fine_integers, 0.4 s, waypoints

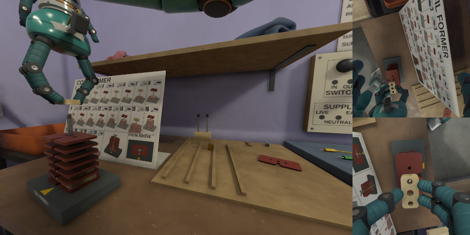R 436 200 201, -2 2 -100, -86 51 3, 18, tips 0 -19 145, 12 16 146, -12 16 146. L 563 292 400, 14 -5 -99, 75 -64 14, 126, tips 0 75 145, 12 -74 147, -12 -74 147. Base. Head -3 6. Camera 184 -5 182, 99 -6 -10, -6 -100 0
43569,20036,20065,15536,-27140,-400,1845,0,-1948,14486,1152,1636,14605,-1151,1578,14629,56288,29161,40004,27478,12776,1631,12610,0,7514,14544,1151,-7404,14656,-1152,-7404,14655,0,0,0,-596,984

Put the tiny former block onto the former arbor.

43535,20009,18565,15785,-26845,-351,379,0,159,13585,1152,-55,13906,-1151,-75,13971,56286,29158,40003,27482,12776,1632,12610,0,7514,14544,1151,-7404,14656,-1152,-7404,14655,1,-3,-3,-607,1001
